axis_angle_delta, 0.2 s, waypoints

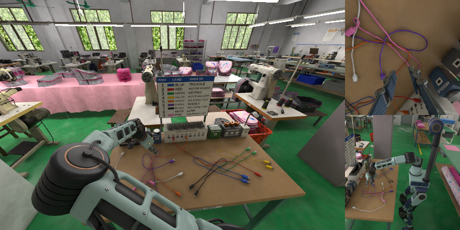R 539 200 115, 23 -25 -94, 75 66 1, 34. Base. Head -6 32. Camera 9 126 724, 84 -9 -53, -10 -99 0

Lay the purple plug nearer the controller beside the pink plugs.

position: -1.7 -9.6 -1.9; rotation: -0.01 0.02 -1.00 19.6
base: 0.0 0.1 0.0
head: 0.4 -0.9
